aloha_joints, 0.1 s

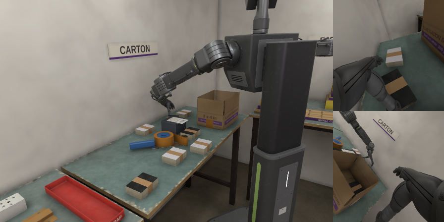R joints 102 95 -104 119 121 -41 -42, 440 -305 327, 20 24 -95, 61 73 31, 81, tips 13 -31 89, 18 110 90, 3 111 91, -10 111 88, -26 105 69. L joints 56 34 -70 52 106 -50 -32, 600 187 73, -24 -27 -93, -79 61 3, 81, tips 13 31 89, 18 -110 90, 3 -111 91, -11 -111 87, -26 -105 71. Torso joints 818. Base. Camera -690 776 531, 88 -37 -30, -40 -91 -4
[0.970, 0.586, -1.213, 0.911, 1.845, -0.868, -0.567, 1.00, 0.013, 0.031, 0.089, 0.018, -0.110, 0.090, 0.003, -0.111, 0.091, -0.011, -0.111, 0.087, -0.026, -0.105, 0.071, 1.778, 1.650, -1.807, 2.070, 2.119, -0.724, -0.728, 1.00, 0.013, -0.031, 0.089, 0.018, 0.110, 0.090, 0.003, 0.111, 0.091, -0.010, 0.111, 0.088, -0.026, 0.105, 0.069, 0.818, 0.000, 0.000, 0.000]

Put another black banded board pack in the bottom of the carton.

[0.931, 0.525, -1.187, 0.797, 1.859, -0.855, -0.663, 1.00, 0.013, 0.031, 0.089, 0.018, -0.110, 0.090, 0.003, -0.110, 0.091, -0.011, -0.111, 0.087, -0.026, -0.105, 0.069, 1.778, 1.649, -1.807, 2.071, 2.116, -0.725, -0.726, 1.00, 0.013, -0.031, 0.089, 0.018, 0.110, 0.090, 0.003, 0.111, 0.091, -0.010, 0.111, 0.088, -0.026, 0.105, 0.069, 0.818, 0.000, 0.000, 0.000]
